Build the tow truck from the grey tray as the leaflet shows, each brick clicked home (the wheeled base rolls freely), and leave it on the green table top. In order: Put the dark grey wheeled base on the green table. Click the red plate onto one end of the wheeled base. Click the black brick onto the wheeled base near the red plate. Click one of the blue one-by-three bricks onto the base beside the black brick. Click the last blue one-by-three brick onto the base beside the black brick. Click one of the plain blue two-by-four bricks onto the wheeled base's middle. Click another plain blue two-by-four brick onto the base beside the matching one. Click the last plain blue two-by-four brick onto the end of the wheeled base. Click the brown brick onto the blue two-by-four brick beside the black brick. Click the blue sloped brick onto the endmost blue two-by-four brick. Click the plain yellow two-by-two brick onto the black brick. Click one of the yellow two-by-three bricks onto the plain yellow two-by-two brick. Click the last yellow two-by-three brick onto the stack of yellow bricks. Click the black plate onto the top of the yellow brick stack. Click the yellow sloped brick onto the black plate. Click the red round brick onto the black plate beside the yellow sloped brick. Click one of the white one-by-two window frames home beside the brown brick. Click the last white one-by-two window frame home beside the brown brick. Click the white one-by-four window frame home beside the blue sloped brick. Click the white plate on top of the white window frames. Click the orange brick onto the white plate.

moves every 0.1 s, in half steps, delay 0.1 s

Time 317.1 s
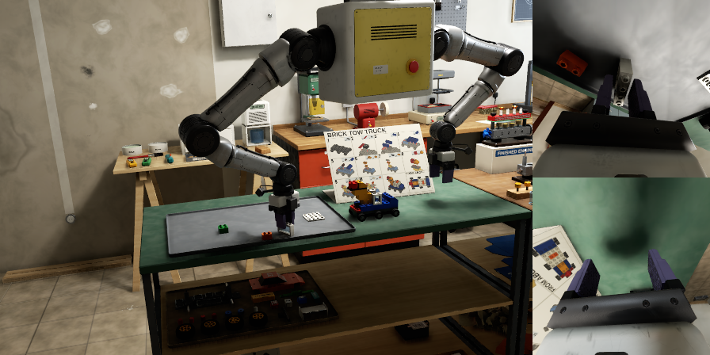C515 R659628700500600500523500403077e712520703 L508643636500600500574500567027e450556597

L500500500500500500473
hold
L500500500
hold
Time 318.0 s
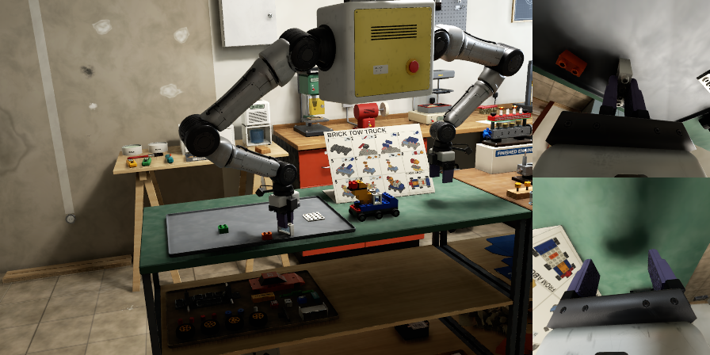C515 R659628700500600500523500403077e712520703 L509643636500600500574500567015e450556597

L527462512500506500500
L547456521498508501500
L568454529498510501500e522536541
L581452535500512500500e532546553
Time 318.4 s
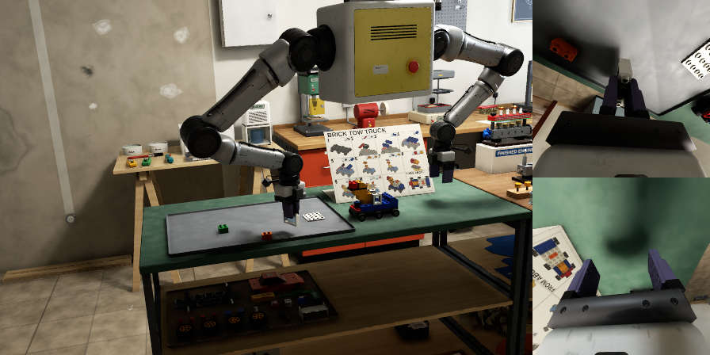C515 R659628700500600500523500403077e712520703 L516634639500600500577500564015e450557599

L586452538500514500500e542554558
L586452538500514500500e549556562
L586452538500514500500e557556568
L586450538500512500500e564552570
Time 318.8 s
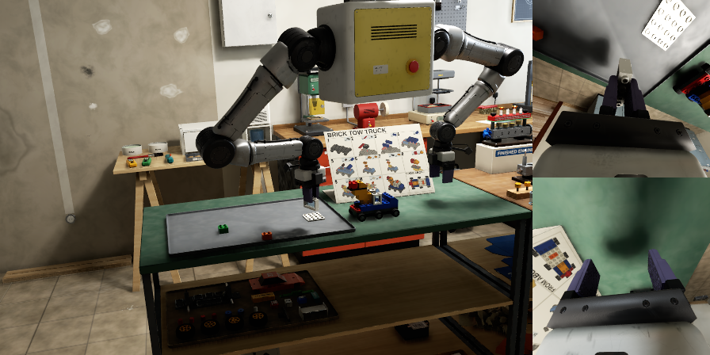C515 R659628700500600500523500403077e712520703 L534624647500600500583500556015e458568611

L586452538500512500500e572548574
L585452536500514500500e577544576
L585452536500514500500e583540576
L586452538500514500500e588532577
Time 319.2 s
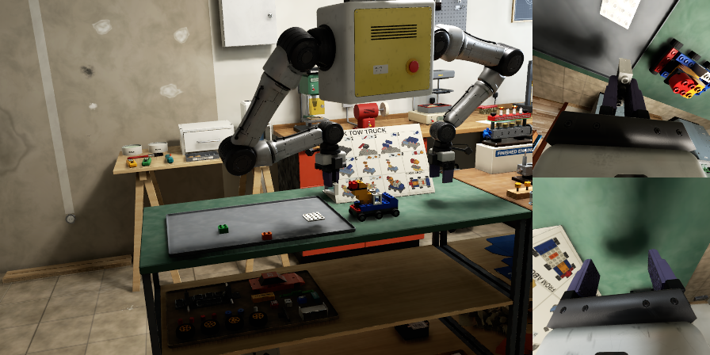C515 R659628700500600500523500403077e712520703 L552614655500600500588500548015e473578626

L590460538500514500500e590522578
L593472540500514500500e584502597
L594486539500514500500e575480617
L593500542500516500500e571464622
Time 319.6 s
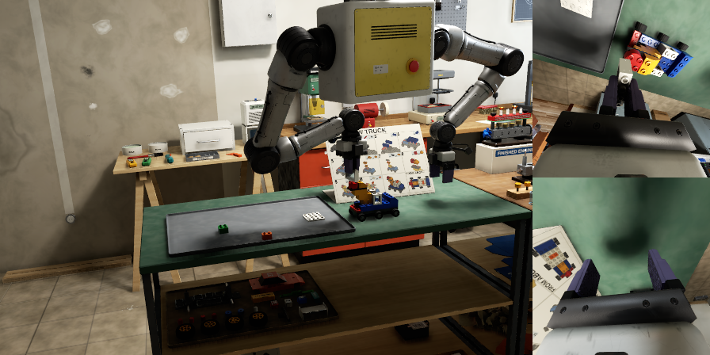C515 R659628700500600500523500403077e712520703 L571606663500600500592500538015e492582644

L591518540499516498500e568460608
L587536537499514498500e569472572
L582550534499512498500e570490536
L572558529499510498500e565500513
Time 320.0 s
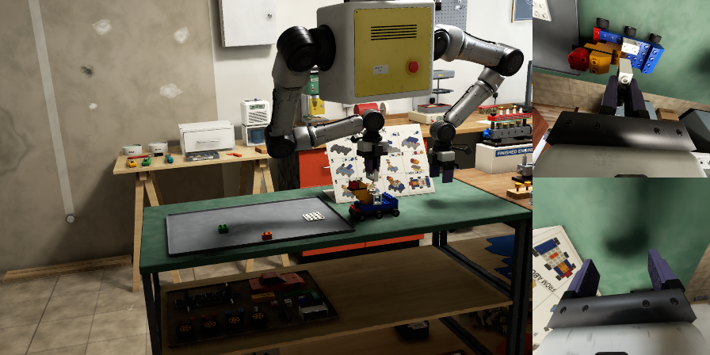C515 R659628700500600500523500403077e712520703 L590611671499600500596501528015e507575666

L546562519501506497500
L520558508502504499500
L503546501
L500528500
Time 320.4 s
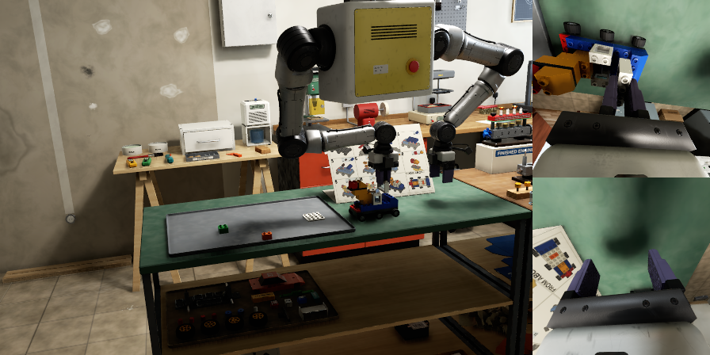C515 R659628700500600500523500403077e712520703 L598623675499600500597501523015e517576667

L498514501
hold
L500500500
hold
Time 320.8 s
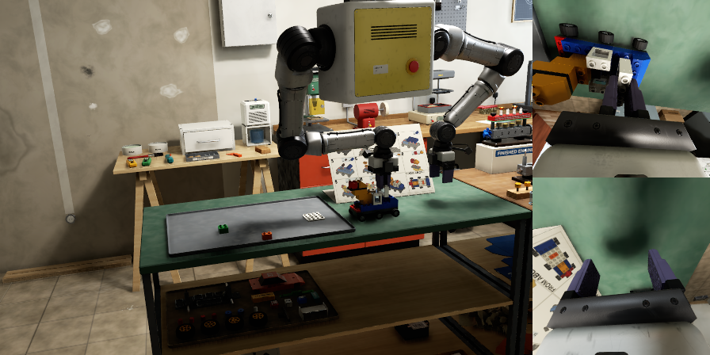C515 R659628700500600500523500403077e712520703 L598626675500600500597500523015e517577666

hold
hold
L502508499
L504518501499500498500
L504520501
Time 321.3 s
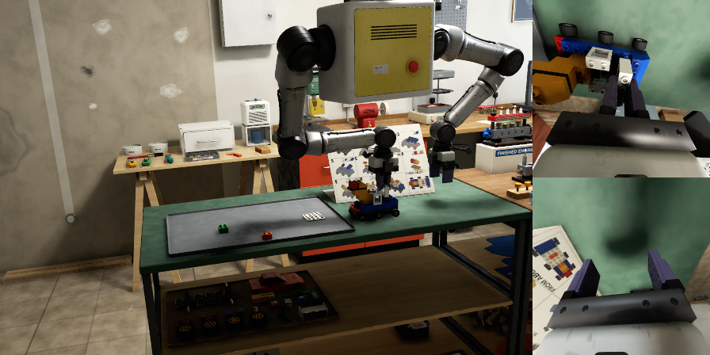C515 R659628700500600500523500403077e712520703 L599626675500600500597500523015e518577666

L503516501
L503510501
L503508501
L502506499
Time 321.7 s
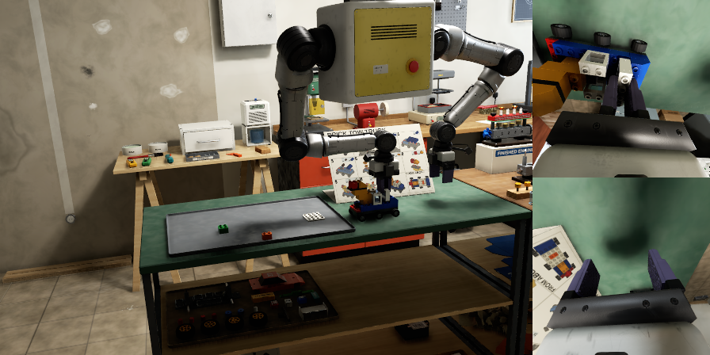C515 R659628700500600500523500403077e712520703 L599630675500600500597500523015e518578665

L500506500
L498506501
L498508501
L496512499
